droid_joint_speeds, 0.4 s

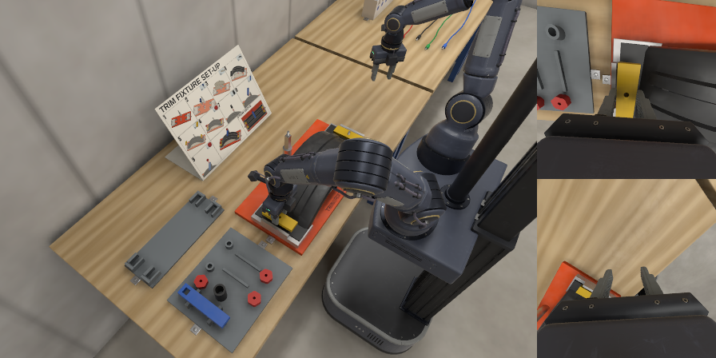R joints 8 11 -5 113 -23 54 -134, 380 -320 172, 0 0 -100, -72 -70 0, 50. L joints 43 26 26 115 -46 44 15, 380 346 77, 0 0 -100, 0 -100 0, 35. Torso joints 580. Base. Camera 66 834 1046, 35 -48 -80, -81 -58 -1

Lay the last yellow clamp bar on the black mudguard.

[0.00, 0.00, 0.00, 0.00, 0.00, 0.00, 0.00, 0.55, -0.03, 0.09, -0.07, 0.01, -0.10, -0.09, 0.07, 0.99, 0.000, 0.000, 0.000, 0.000]
